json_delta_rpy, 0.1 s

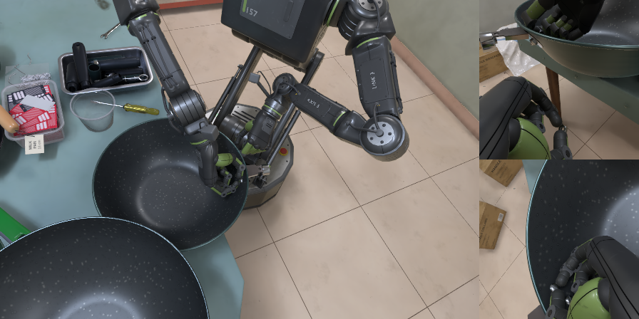R 475 160 81, -43 77 -48, 77 3 -63, 0, tips 18 35 106, 19 56 108, 6 44 68, -10 41 60, -21 40 55. L 350 85 7, 32 -45 -83, -88 -47 -9, 0, tips 18 -35 106, 19 -55 108, 6 -45 63, -10 -43 56, -22 -41 51. Camera 849 244 750, -53 -15 -83, -48 86 16

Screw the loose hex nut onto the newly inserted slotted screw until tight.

{"right": {"grip": 0.01}, "left": {"position": {"x": 5.4, "y": 6.8, "z": -1.2}, "rotation": {"roll": -2.9, "pitch": -2.0, "yaw": -0.4}}}
